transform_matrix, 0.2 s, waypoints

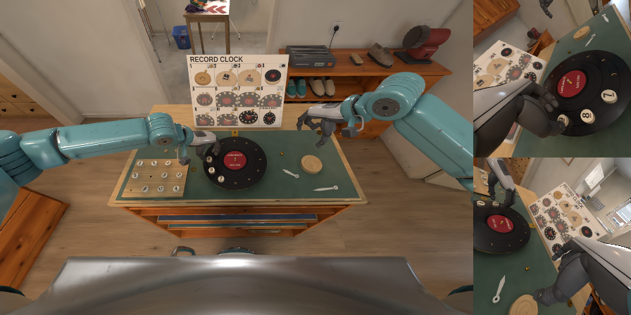R 472 -234 176, 1 0 -100, 86 51 1, 47, tips 15 5 124, 15 89 124, 6 43 74. L 474 101 68, 2 -2 -100, -67 74 -2, 31, tips 15 -24 125, 24 -69 126, 7 -70 126. Base. Head 0 55. Camera 121 0 551, 57 0 -82, 0 -100 0
right matrix: -0.510 0.860 0.005 0.472 0.860 0.510 0.002 -0.234 -0.001 0.005 -1.000 0.176; gripper: 0.047; thumb: 0.015 0.005 0.124; index: 0.015 0.089 0.124; middle: 0.006 0.043 0.074
left matrix: -0.738 -0.674 0.018 0.474 -0.675 0.738 -0.015 0.101 -0.003 -0.023 -1.000 0.068; gripper: 0.031; thumb: 0.015 -0.024 0.125; index: 0.024 -0.069 0.126; middle: 0.007 -0.070 0.126
base: 0.000 0.000 0.000
head: -0.001 0.959

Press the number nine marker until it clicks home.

right matrix: -0.504 0.864 -0.003 0.472 0.864 0.504 0.009 -0.233 0.010 0.002 -1.000 0.177; middle: 0.006 0.044 0.075
left matrix: -0.738 -0.672 0.061 0.485 -0.675 0.735 -0.068 0.093 0.000 -0.091 -0.996 0.065; thumb: 0.015 -0.023 0.125
base: 0.000 -0.001 0.000
head: -0.004 0.960
